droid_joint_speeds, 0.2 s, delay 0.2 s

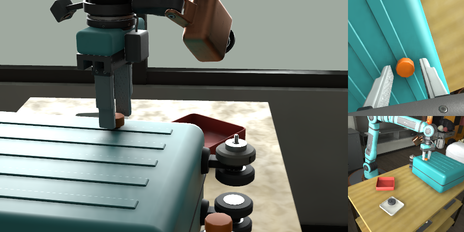R joints -10 11 87 0 81 -148, 761 118 192, 0 0 -100, -38 -92 0, 41. Camera 717 856 463, -4 -94 -35, -100 5 0

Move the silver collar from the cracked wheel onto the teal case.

[-0.11, -0.33, 0.41, 0.00, -0.08, 0.11, 0.63]
